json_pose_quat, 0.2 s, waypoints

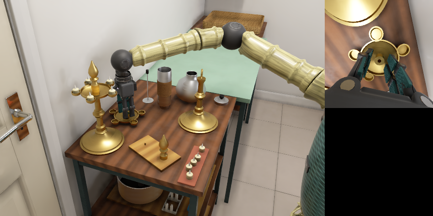R 903 -136 40, -1 0 -100, 73 -68 0, 41. Camera 412 822 727, 27 -80 -53, -95 -33 0
{"arm": {"position": [0.903, -0.136, 0.040], "rotation": [0.000, -0.918, -0.397, 0.005], "gripper": 0.041}}

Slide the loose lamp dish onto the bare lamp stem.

{"arm": {"position": [0.904, -0.136, 0.029], "rotation": [0.000, -0.918, -0.397, 0.004]}}
